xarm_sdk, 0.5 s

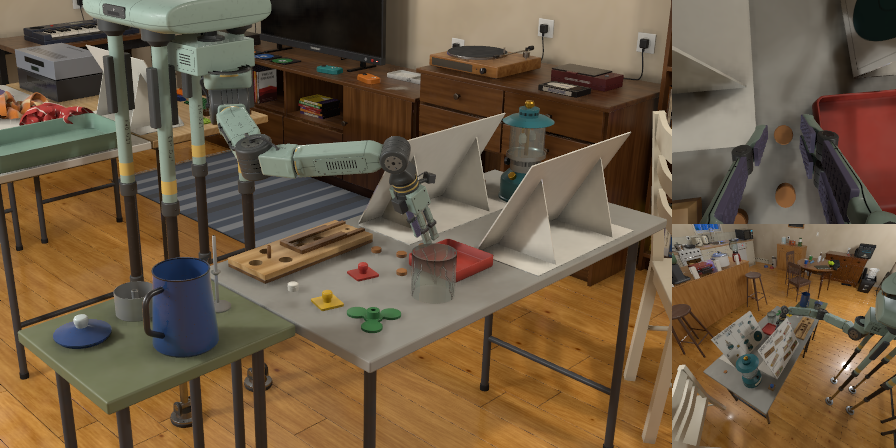R 874 107 44, 4 40 -92, 99 -11 0, 38. Base. Camera 2293 -1525 920, -68 64 -37, 69 73 0
arm.set_servo_cartesian([874.4, 106.7, 43.8, -179.8, -23.7, 83.8])
arm.set_gripper_position(268)
base.move(0.0, 0.0, 0.0)

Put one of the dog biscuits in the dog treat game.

arm.set_servo_cartesian([873.7, 107.3, 37.4, -179.9, -23.9, 83.9])
base.move(-0.2, 0.2, 0.0)
